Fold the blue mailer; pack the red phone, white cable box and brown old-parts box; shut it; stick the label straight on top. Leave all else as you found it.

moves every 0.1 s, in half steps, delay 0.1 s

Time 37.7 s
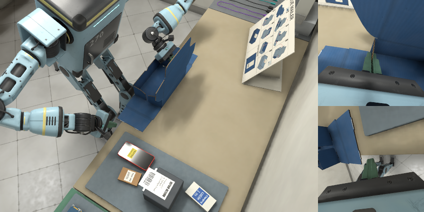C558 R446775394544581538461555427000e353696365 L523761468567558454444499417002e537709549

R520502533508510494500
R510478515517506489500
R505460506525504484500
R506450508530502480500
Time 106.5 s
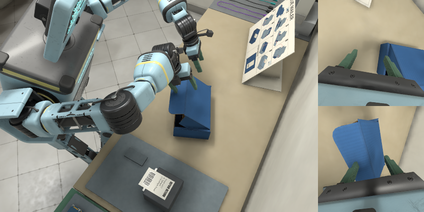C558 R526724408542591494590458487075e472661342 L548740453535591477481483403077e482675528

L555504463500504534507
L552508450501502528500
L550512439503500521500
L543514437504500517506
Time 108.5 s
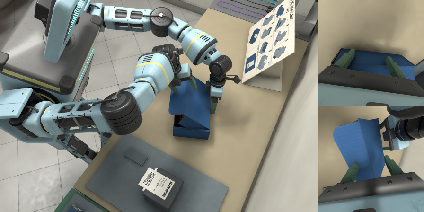C558 R526727408542591494590458487075e472662342 L557758409497598479487479403090e501690470

R494534500499500496491
R499534498499500493500
R506532498498500488488
R506532498497500487500
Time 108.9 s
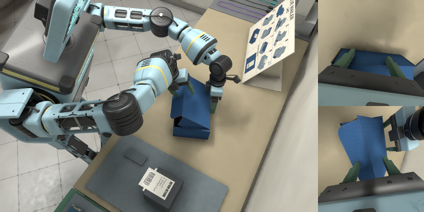C558 R525733408545589494588455487060e473664342 L557758409497598479487479403090e501690470

R506534498497500487496
R506536498498500488500
R504536499499500493500
R503540500501500510500
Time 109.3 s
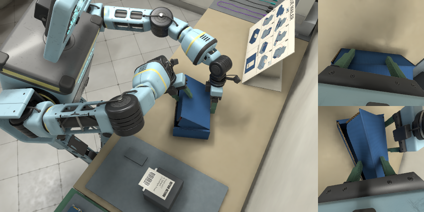C558 R526740408552585493584447488052e474667343 L557758409497598479487479403090e501690470

R503542500504500526500e507526505
R503530500504500523500e505522503
R499514498502500512500e503512500
R486506502503500519500
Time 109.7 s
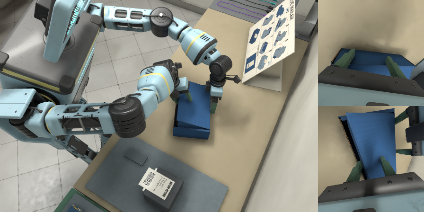C558 R525746408541591494590459488053e475671344 L557758409497598479487479403090e501690470

R474504504504500533523
R474506504506500535500 L500500500
R486512502505500527500
R494520502503500516500
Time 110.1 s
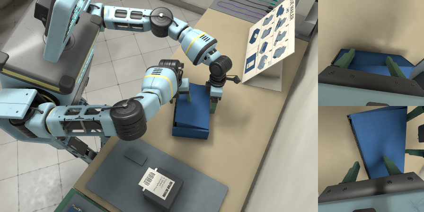C558 R521747408522597497597478487075e476674343 L557758409497598479487479403090e501690470

R496530501
R496532501
R497530500
R498526501
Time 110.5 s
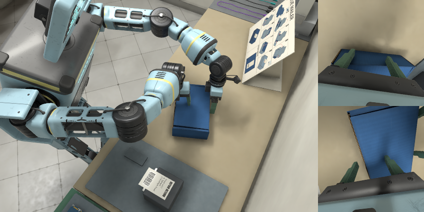C558 R520753408518598498597482487076e476678344 L557758409497598479486479403090e501690470

R500518500
hold
R500512500500500503500
hold
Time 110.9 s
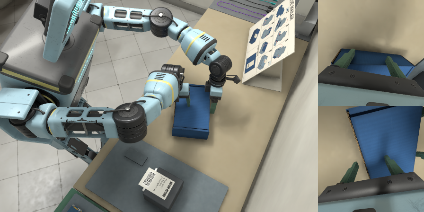C558 R520754408519598498597481486076e476680344 L557758409497598479486479403090e501690470

hold
R500462500e497474500 L508462501
R498418494500502503497e492446494 L517426504
R487408466499508498500 L516418510
R469436432497512497500 L509438516502506499500
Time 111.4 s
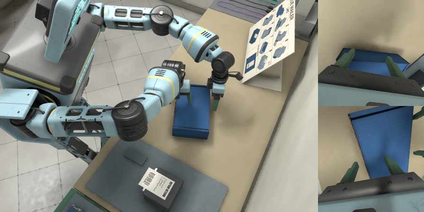C558 R521746408518598497597481486074e476674343 L559750410497598479487479403090e501686470

R457458397499514496500 L502456530500516497500
R450470377499514496496e451462384 L491466545499526496500
R448480374496514495500e444472388 L478474563499532493500
R451486384496514495500e440480399 L468474574499532493500
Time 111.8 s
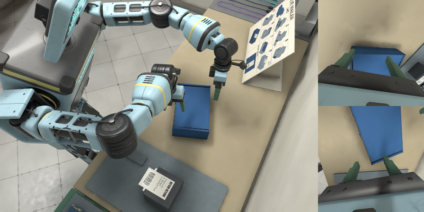C558 R512735387521597494595478477069e468664323 L559740416497598480475479405090e501681476

R452490388498516494500e435486405 L466478581498532494500
R452500388498516494495 L465490579499534496500
R453504385498516494500 L468492577499534496500
R454508390496514495500 L471490571499532496500
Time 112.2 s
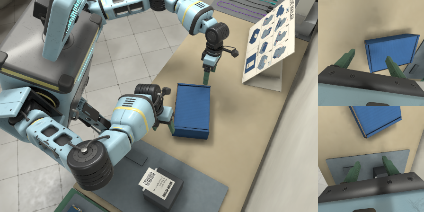C558 R501733362525596490590473467064e454662301 L552735433498598479451481415090e497676498

R454512390496514495500e412514425 L471492571499534493500
R454514390498514494496e405520428 L471494571499534493500e470496570
R455516391498516494500e399532434 L471496571499534496500e466498565
R459514399498514494500e401536445 L475494566499532496500e467500557
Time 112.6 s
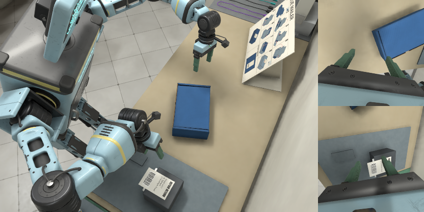C558 R491736338528595486585468458060e434666283 L546734449498598479430484430090e491676514

R473512437499508498500 L484500543500520497500
R490504479
R502502499498502501500
hold
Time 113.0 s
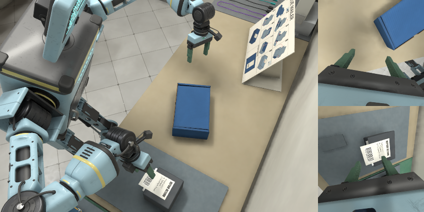C558 R485738324530594483581466452060e420671276 L542733458497598479420485442090e487676522

hold
hold
hold
R500502500
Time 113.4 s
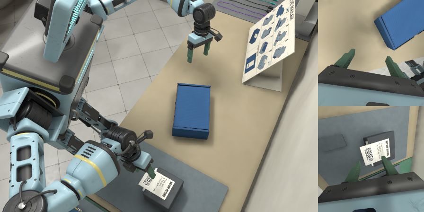C558 R485738324529594482581466452060e420671276 L542733458497598479420485442090e487676522

L498500501
hold
hold
hold
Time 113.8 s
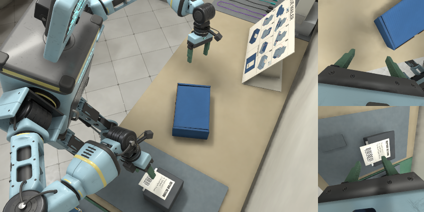C558 R485738324529594482581466452060e420671276 L542733459497598479420485442090e487676522

R506536498
R512568498
R512564495
R512540492
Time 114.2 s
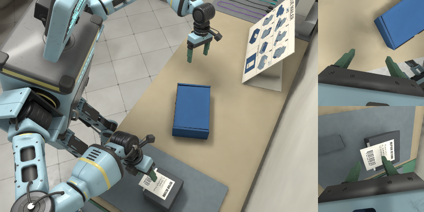C558 R487747323529594482581466452060e423674276 L542733459497598479420485441090e487676522

R510520494
R509506495
R507494496
R506486498e497486500
